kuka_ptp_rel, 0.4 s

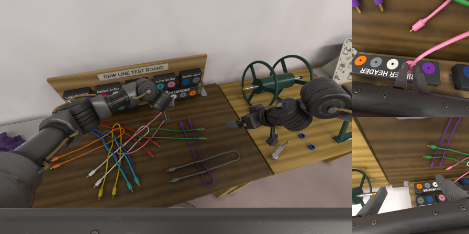R joints 71 60 -83 132 -61 -36 124, 481 -271 215, 51 24 -82, -43 90 -1, 110. L joints 60 11 -75 76 -56 -61 128, 655 64 110, 61 2 -79, -4 100 0, 13. Torso joints 860. Base. Head 0 54. Camera 123 0 726, 58 0 -81, 0 -100 0

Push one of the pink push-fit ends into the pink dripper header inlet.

R: PTP_REL {A1 0.08, A2 -0.12, A3 -0.03, A4 0.03, A5 -0.15, A6 -0.05, A7 0.19}
L: PTP_REL {A1 -0.41, A2 -5.78, A3 -1.28, A4 -13.43, A5 7.35, A6 -1.40, A7 0.40}
L: GRIP(0.0)
